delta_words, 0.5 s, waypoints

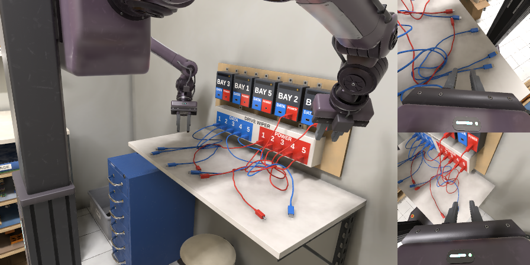R 319 212 664, 9 79 61, 99 0 -15, 27. L -47 374 1166, 2 79 -62, -100 0 -3, 30. Base. Camera 453, 2 31 95, 100 -5 0

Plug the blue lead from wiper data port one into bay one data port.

R right 0 cw 1 L left 27 down 10 near 17 cw 33 B500500500
